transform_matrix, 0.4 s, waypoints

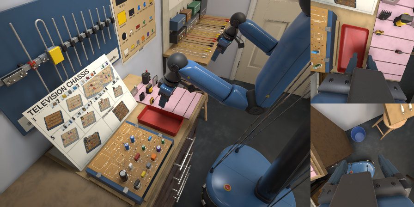R 456 -159 117, 30 0 -96, 0 -100 0, 94. L 462 350 112, 25 6 -97, 21 -98 -1, 31. Base. Camera 64 842 707, 49 -53 -69, -76 -64 -4
right matrix: 0.955 0.004 0.295 0.456 0.004 -1.000 0.001 -0.159 0.295 0.001 -0.955 0.117; gripper: 0.094
left matrix: 0.945 0.212 0.249 0.462 0.203 -0.977 0.062 0.350 0.257 -0.008 -0.966 0.112; gripper: 0.031
base: 0.000 0.000 0.000

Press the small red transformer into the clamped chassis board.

right matrix: 0.955 0.004 0.295 0.456 0.004 -1.000 0.001 -0.159 0.295 0.000 -0.955 0.117
left matrix: 0.945 0.209 0.253 0.518 0.201 -0.978 0.056 0.225 0.259 -0.002 -0.966 0.085
